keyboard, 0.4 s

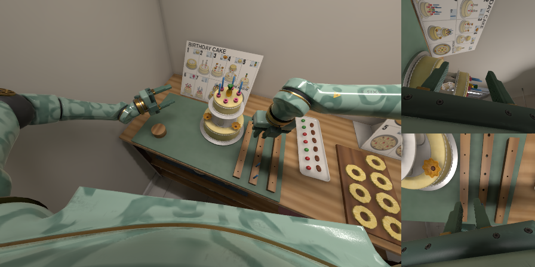R 224 425 266, 2 99 14, 99 0 -13, 22. L -138 419 478, 85 -1 53, -1 -100 0, 72. Base. Camera 614, 0 84 54, 100 0 0

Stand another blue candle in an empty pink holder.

R> d21 f65 s53
